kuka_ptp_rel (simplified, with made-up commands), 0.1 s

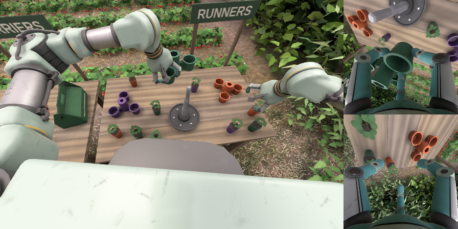R joints 59 69 -66 123 84 -94 90, 483 -368 237, 43 -7 -90, 89 -13 44, 81, tips 0 -49 146, 42 24 146, -42 24 146. L joints 84 30 -80 113 102 -99 74, 518 51 317, 31 -23 -92, -73 56 -39, 55, tips 0 34 146, 31 -18 146, -32 -18 146. Torso joints 476. Base. Camera 93 3 715, 49 4 -87, 7 -100 0

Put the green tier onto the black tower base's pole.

R: GRIP(81.5)
L: PTP_REL {A1 2.27, A2 -1.53, A3 -0.91, A4 2.47, A5 1.42, A6 -0.52, A7 4.37}
L: GRIP(40.0)
